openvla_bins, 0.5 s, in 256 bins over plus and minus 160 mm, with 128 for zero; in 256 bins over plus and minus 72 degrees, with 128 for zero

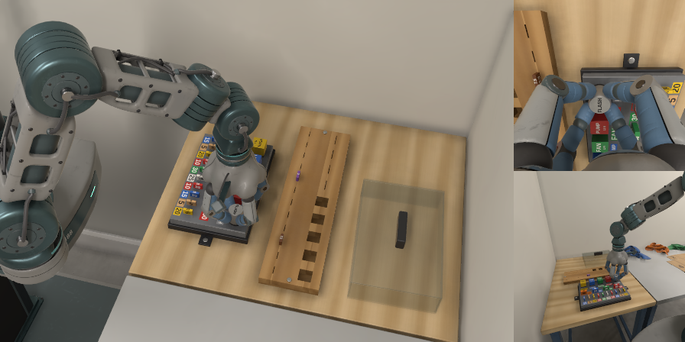R -39 76 1228, 0 65 76, -51 -65 56, 22, tips 0 -19 156, 20 0 156, 0 22 157, -21 0 156. Base. Camera 1833, 1 -66 -75

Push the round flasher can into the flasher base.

128 121 120 128 128 128 43 128 99 147 168 128 161 128 170 161 88 128 160 128 128 128
